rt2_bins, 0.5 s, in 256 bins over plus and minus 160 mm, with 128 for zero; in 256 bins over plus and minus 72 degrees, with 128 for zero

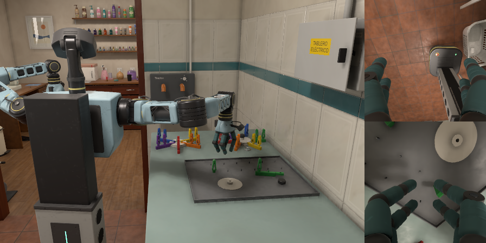R 175 -578 114, -2 -1 -100, -77 64 1, 25, tips 19 -20 131, 19 21 131, -19 20 131, -19 -20 131. L 406 283 226, 0 0 -100, 0 -100 0, 112, tips 19 66 131, 19 -66 131, -19 -66 131, -19 66 131. Base. Camera -1001 -493 582, 96 8 -28, 8 -100 -1

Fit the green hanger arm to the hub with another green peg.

0 121 157 122 138 120 191 198 128 128 128 128 128 128 128 128 128 128 128 128 128 128 128 128 128 128 0 128 128 128 128 128 128 128 128 128 128 128 128 128 128 128
